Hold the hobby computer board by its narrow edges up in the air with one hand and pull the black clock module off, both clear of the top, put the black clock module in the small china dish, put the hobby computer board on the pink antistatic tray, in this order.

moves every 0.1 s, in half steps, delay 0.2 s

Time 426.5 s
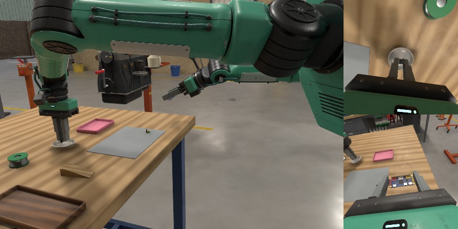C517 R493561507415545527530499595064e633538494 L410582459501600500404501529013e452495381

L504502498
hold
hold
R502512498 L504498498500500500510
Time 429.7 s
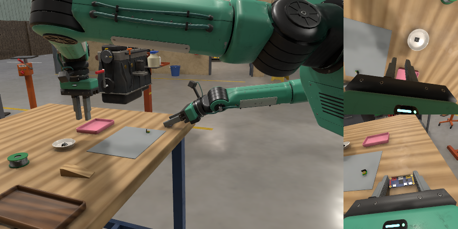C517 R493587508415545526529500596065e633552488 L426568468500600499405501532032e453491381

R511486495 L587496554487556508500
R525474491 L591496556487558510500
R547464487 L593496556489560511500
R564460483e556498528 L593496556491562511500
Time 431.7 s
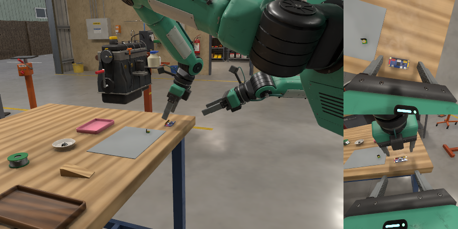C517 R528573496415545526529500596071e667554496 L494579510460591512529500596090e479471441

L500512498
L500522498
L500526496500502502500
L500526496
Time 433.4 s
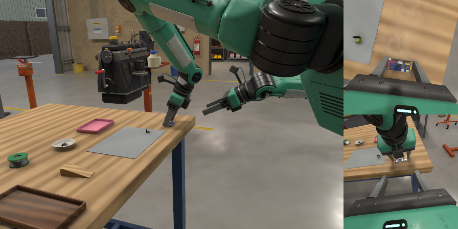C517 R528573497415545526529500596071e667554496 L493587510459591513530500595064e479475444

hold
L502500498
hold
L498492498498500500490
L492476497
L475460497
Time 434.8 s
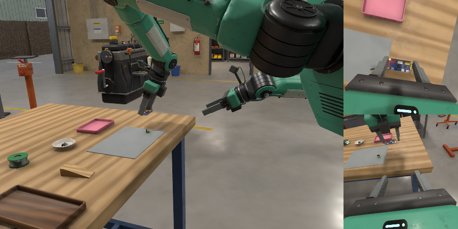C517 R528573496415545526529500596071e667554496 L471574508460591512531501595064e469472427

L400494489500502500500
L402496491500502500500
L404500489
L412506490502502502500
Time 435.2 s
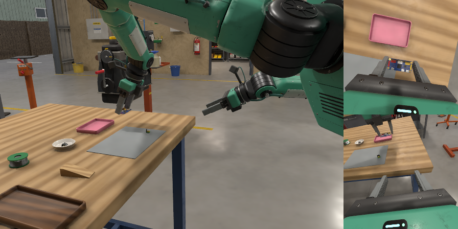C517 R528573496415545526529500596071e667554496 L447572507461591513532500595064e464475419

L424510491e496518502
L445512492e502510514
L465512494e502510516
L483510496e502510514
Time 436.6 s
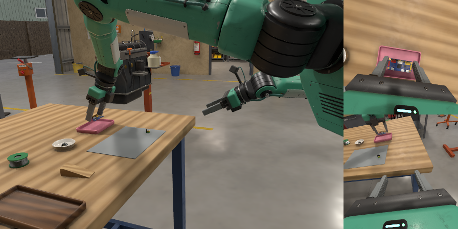C517 R528573496415545526529500596071e667554496 L423578504460591514534500594064e462481417

L502526498e507510525
L504518498e511498525
L504508500e511496523
hold
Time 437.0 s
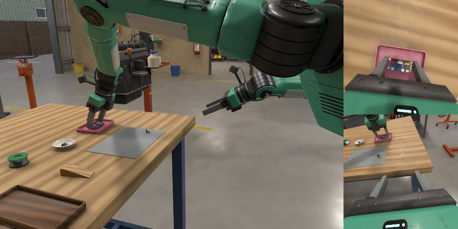C517 R528573496415545526529500596071e667554496 L422585504461591515535500594064e462483420

hold
hold
hold
L502504498498500500510
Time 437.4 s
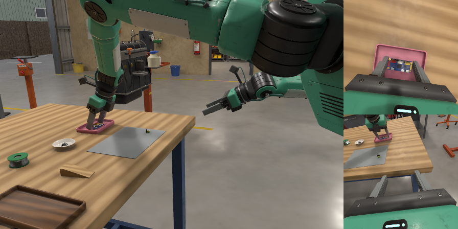C517 R528573496415545526529500596071e667554496 L423585504460591515535500594064e463482422

L502502498498500500507
hold
L502500496
L502488496
L504470496
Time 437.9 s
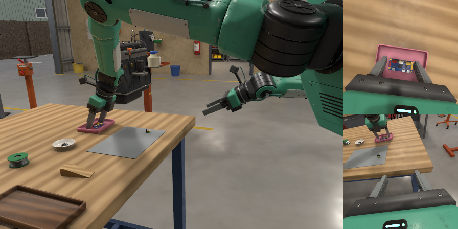C517 R528573496415545526529500596071e667554496 L423586504460591514535500594071e463482422

L509444495500500500500
L517428488
L532428478
L547440468
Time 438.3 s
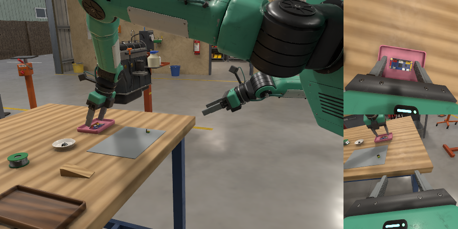C517 R528573497415545526529500596071e667554496 L423580504460591514535500594071e463479420

L552458466
L551472468
L539486473
L528492481
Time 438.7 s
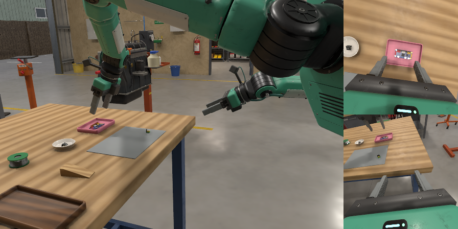C517 R528573496415545526529500596071e667554496 L430569499460591515535500594071e462471410

L515496488
hold
hold
hold
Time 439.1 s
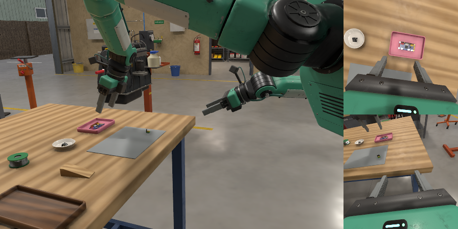C517 R528573496415545526529500596071e667554496 L436567494460591514535500594071e462469406

hold
hold
hold
hold
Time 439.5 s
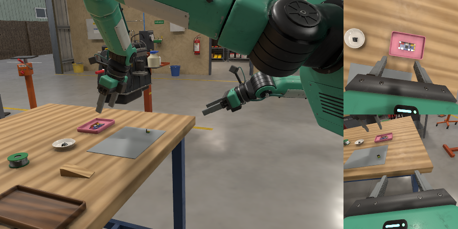C517 R528573496415545526529500596071e667554496 L436567494460591514535500594071e462469406

hold
hold
hold
hold
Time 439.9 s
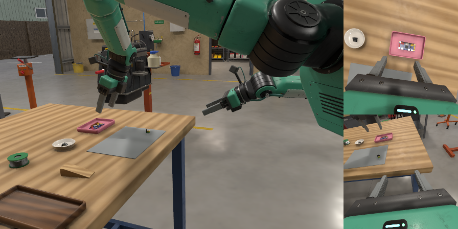C517 R528573496415545526529500596071e667554496 L437567494460591514535500594071e462469406

done
